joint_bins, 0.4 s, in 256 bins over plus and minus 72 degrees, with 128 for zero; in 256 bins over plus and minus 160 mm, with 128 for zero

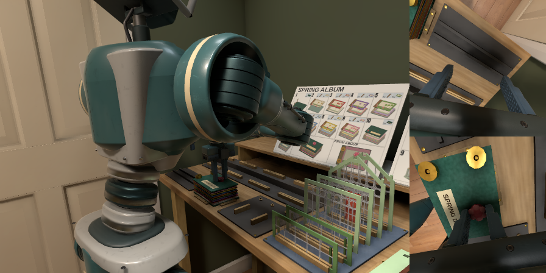R joints 67 -4 -88 86 -113 92 15, 362 111 70, 0 1 -100, 96 -29 0, 27. L joints 109 71 -121 110 -89 76 -136, 409 355 143, 0 0 -100, -10 99 0, 80. Torso joints 404. Base. Camera -300 -516 409, 68 71 -20, 71 -70 -7

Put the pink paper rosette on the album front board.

128 128 128 128 128 128 128 98 128 128 128 128 128 128 128 186 128 128 128 128
